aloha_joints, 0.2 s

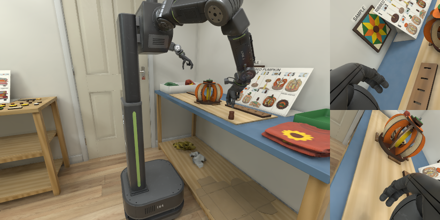R joints 66 79 -114 96 137 -28 -92, 365 -360 886, -1 0 -100, 42 91 0, 44, tips 13 11 105, 20 67 106, 5 68 106, -8 34 56, -18 33 50. L joints 106 81 -123 107 95 -36 -12, 483 347 1061, 0 0 -100, -83 56 0, 58, tips 13 -4 105, 20 -74 105, 5 -75 105, -9 -34 55, -18 -33 50. Torso joints 860. Base. Camera -242 -980 1088, 34 90 -28, 94 -35 -1
[1.853, 1.409, -2.151, 1.874, 1.657, -0.630, -0.211, 0.72, 0.013, -0.004, 0.105, 0.020, -0.074, 0.105, 0.005, -0.075, 0.105, -0.009, -0.034, 0.055, -0.018, -0.033, 0.050, 1.160, 1.384, -1.987, 1.683, 2.384, -0.485, -1.598, 0.54, 0.013, 0.011, 0.105, 0.020, 0.067, 0.106, 0.005, 0.068, 0.106, -0.008, 0.034, 0.056, -0.018, 0.033, 0.050, 0.860, 0.000, 0.000, 0.000]

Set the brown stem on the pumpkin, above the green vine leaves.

[1.853, 1.410, -2.151, 1.874, 1.657, -0.630, -0.212, 0.72, 0.013, -0.003, 0.105, 0.020, -0.074, 0.105, 0.005, -0.075, 0.105, -0.009, -0.034, 0.055, -0.018, -0.032, 0.049, 1.083, 1.370, -1.943, 1.595, 2.493, -0.535, -1.777, 0.54, 0.013, 0.011, 0.105, 0.020, 0.067, 0.106, 0.005, 0.068, 0.106, -0.008, 0.034, 0.056, -0.017, 0.033, 0.050, 0.861, 0.000, 0.000, 0.000]
